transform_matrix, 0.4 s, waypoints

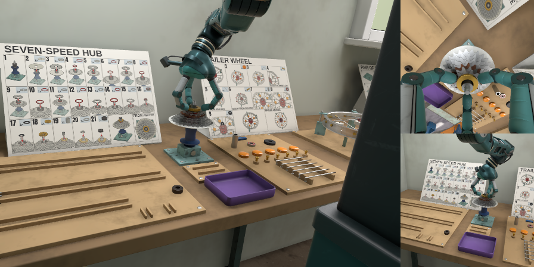R 563 -164 134, 0 0 -100, 28 -96 0, 44, tips 0 -31 135, 26 15 136, -26 15 135. Base. Camera -198 317 367, 79 -53 -32, -53 -84 11
matrix: 0.959 0.282 -0.002 0.563 0.282 -0.960 0.000 -0.164 -0.002 0.000 -1.000 0.134; gripper: 0.044; thumb: 0.000 -0.031 0.135; index: 0.026 0.015 0.136; middle: -0.026 0.015 0.135
base: 0.000 0.000 0.000

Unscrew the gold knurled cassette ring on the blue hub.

matrix: 0.919 -0.395 -0.004 0.562 -0.395 -0.919 0.000 -0.164 -0.004 0.002 -1.000 0.133; thumb: 0.000 -0.031 0.136; index: 0.027 0.015 0.136; middle: -0.027 0.015 0.137
base: 0.000 0.000 -0.001
